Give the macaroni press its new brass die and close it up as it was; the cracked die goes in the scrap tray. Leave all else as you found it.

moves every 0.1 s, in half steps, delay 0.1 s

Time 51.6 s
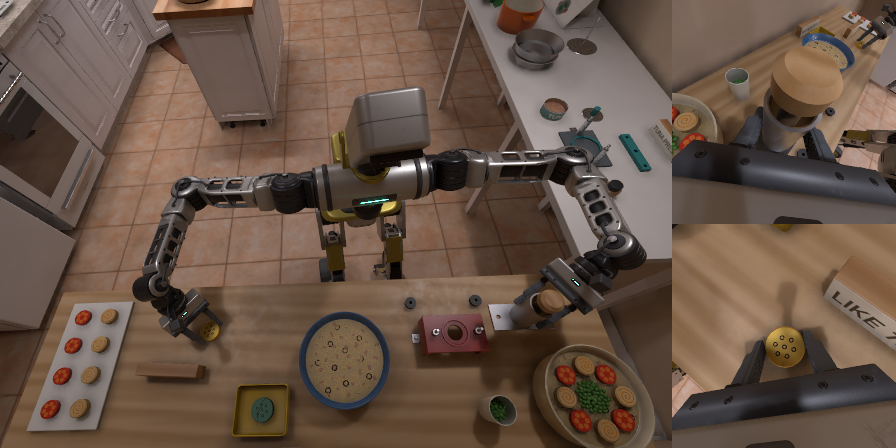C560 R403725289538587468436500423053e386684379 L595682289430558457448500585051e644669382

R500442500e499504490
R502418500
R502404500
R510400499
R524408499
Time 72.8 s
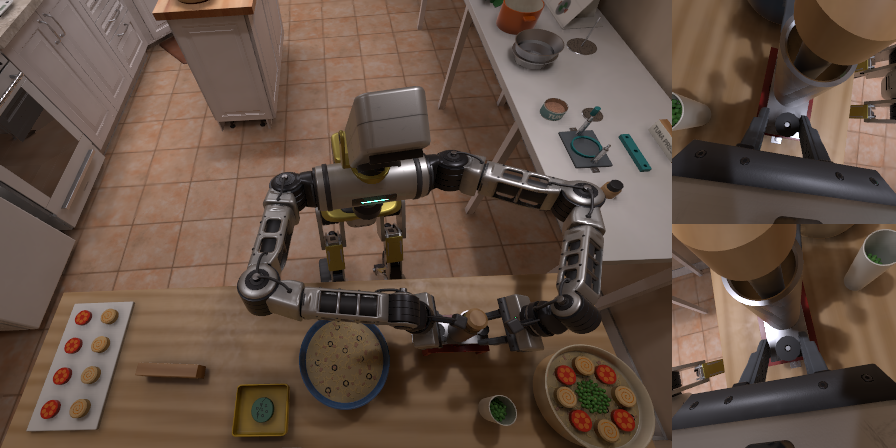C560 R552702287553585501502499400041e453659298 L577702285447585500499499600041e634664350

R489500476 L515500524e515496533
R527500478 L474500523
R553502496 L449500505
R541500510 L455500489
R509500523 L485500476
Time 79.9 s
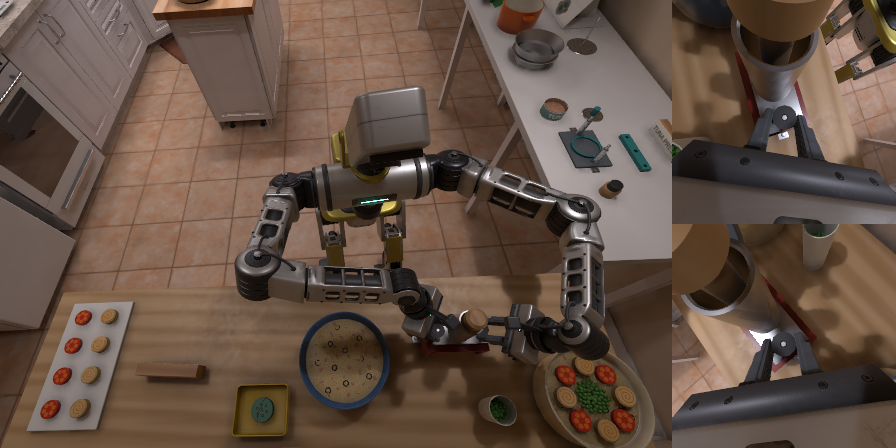C560 R552703285547585475453500412031e455645302 L577702286454585526549500587031e628664341

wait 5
R502498500
hold
hold
R502498500500502498510 L500500502500502500510
R502498500500502498509 L500500502500502500509
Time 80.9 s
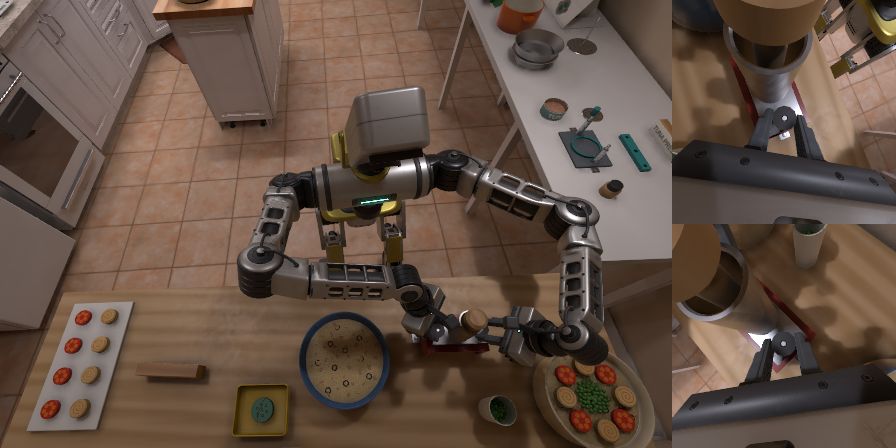C560 R552703285545585473448500415031e456644303 L577702286455585527551500586030e626664339

R500498502500502500500
hold
R498496502 L505494497
R487478508 L513476492
R476460515500498500500 L524458489498498500500
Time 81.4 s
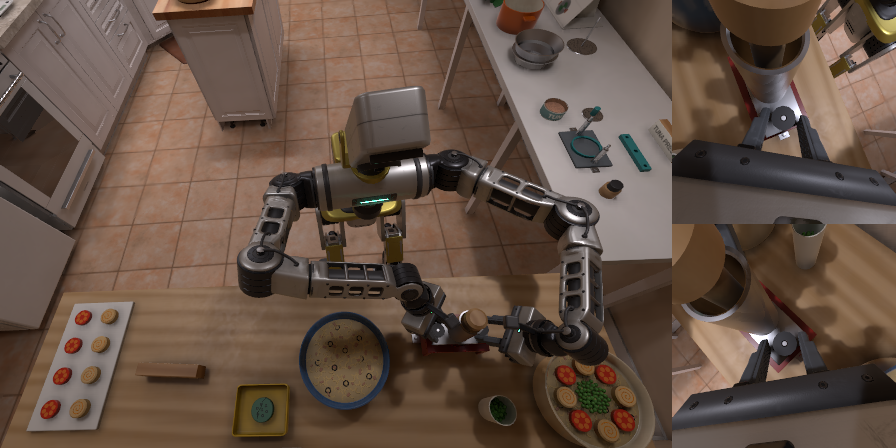C560 R552702285545585472447500415040e456643303 L578702286455585528552500585039e626664338

R469452520500494500500 L533450497498492500500e503476508
R462452525500484500530 L542450514500482500531e520478531
R446454537500466500500 L556452543500464500500e548488572
R433452545500450500500 L565454564500450500500
R426454550500444500500 L569454571500446500500
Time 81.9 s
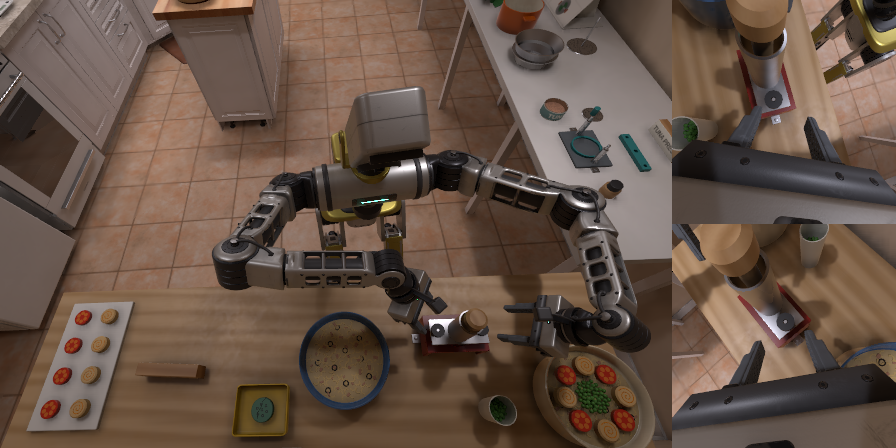C560 R542690292549585479459500409069e443640306 L588690289451585520539500592070e631659346

R431460547500446500500 L563460564500450500500
R448470535500458500500 L548470547502462500500
R467480521500472500500 L530482531502476500500
R484492510 L514492512
L504498503
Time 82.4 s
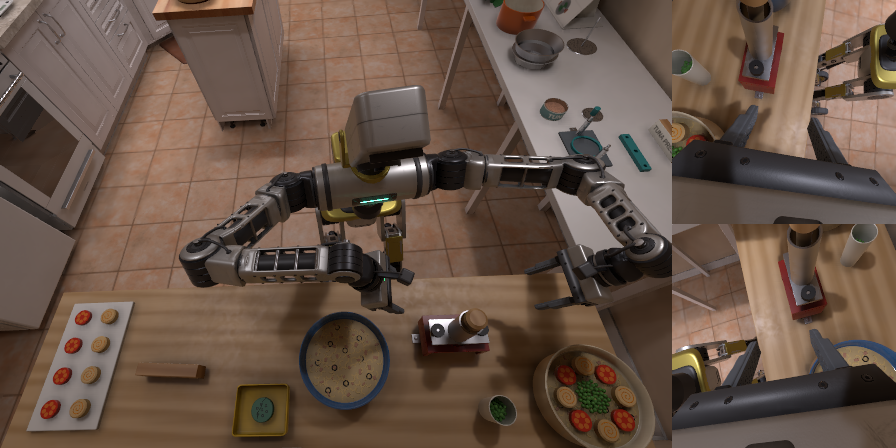C560 R527680302554584499500499400070e426647310 L602680304447585499499500600070e641662369

hold
hold
hold
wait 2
R500502498
hold
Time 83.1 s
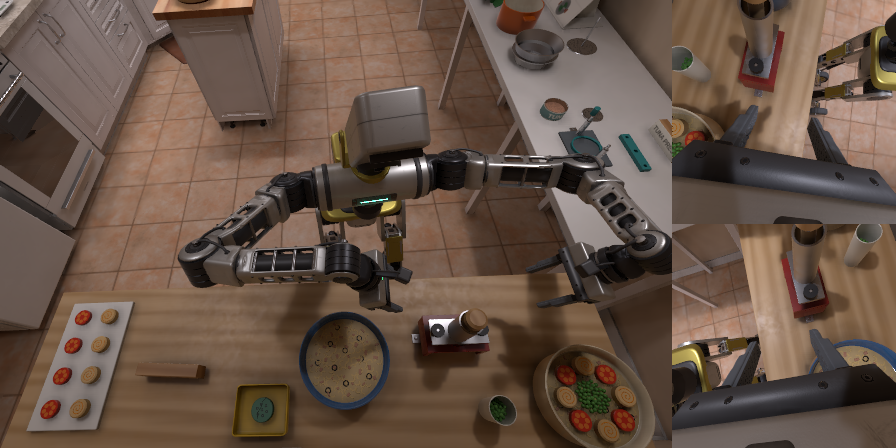C560 R526680303554584500501500400070e426647310 L603680304447585499499500600070e641662370

hold
hold
hold
hold
hold
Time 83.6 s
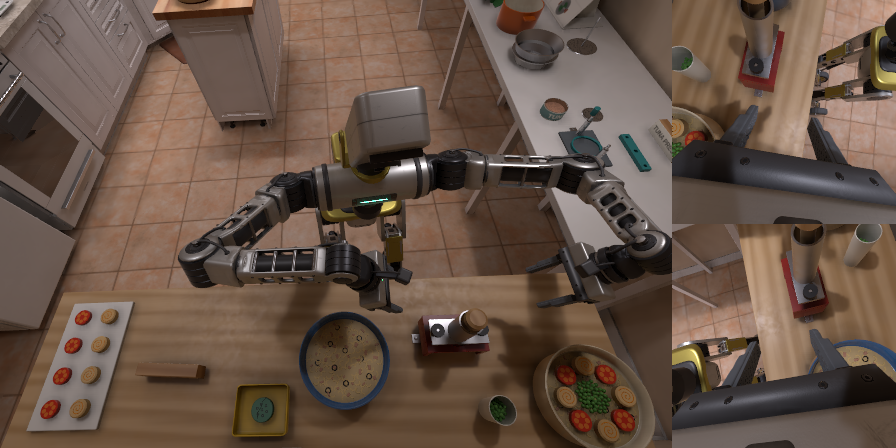C560 R526680302554584500501500400070e426647310 L603680304447585499499500600070e641662370

hold
hold
hold
hold
hold
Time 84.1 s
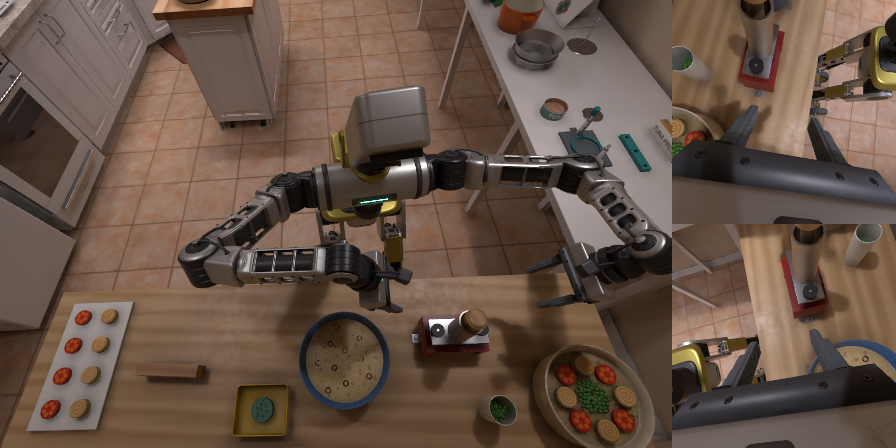C560 R526680302554584500501500400070e426647310 L603680304447585499499500600070e641662370

done
